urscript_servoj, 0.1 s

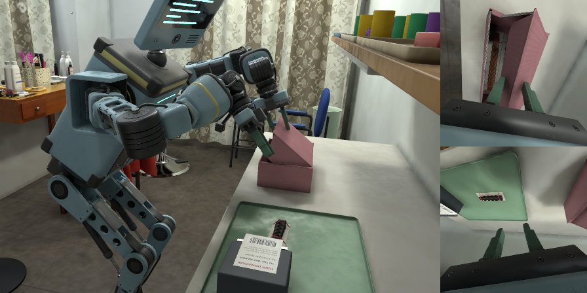R joints 122 51 -75 120 53 -101 58, 572 -281 168, 61 -27 -74, 7 95 -29, 40. L joints 142 14 -97 90 85 -82 -14, 584 13 158, 40 0 -92, 92 -1 40, 37. Torso joints 314. Base. Camera 653 -1235 484, -21 93 -31, 97 23 4
servoj([2.1268, 0.8930, -1.3021, 2.0873, 0.9317, -1.7694, 1.0097]) # right
rq_move(161) # right
servoj([2.4745, 0.2417, -1.6863, 1.5693, 1.4892, -1.4312, -0.2383]) # left
rq_move(169) # left
set_torso([0.314])
set_base([0.000, 0.000, 0.0000])

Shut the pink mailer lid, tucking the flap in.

servoj([2.1727, 0.8822, -1.3775, 1.9629, 0.9302, -1.8255, 0.9057]) # right
rq_move(157) # right
servoj([2.4751, 0.2634, -1.7260, 1.6809, 1.3779, -1.3900, -0.1288]) # left
rq_move(174) # left
set_base([0.000, 0.000, 0.0001])
